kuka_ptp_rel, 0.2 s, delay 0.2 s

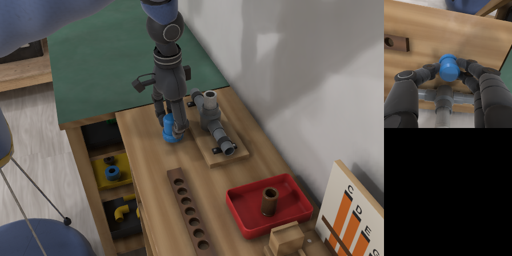R joints -43 133 36 140 -58 8 91, 510 -293 831, 0 1 -100, 18 98 1, 30, tips 0 -26 176, 15 27 178, -15 26 178. Torso joints 533. Camera 152 -950 1466, 40 64 -66, 83 -56 -3

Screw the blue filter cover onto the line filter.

PTP_REL {A1 2.47, A2 -0.54, A3 0.87, A4 -0.08, A5 -1.11, A6 3.15, A7 -20.60}
GRIP(15.2)
SET_torso({t1 1.3})
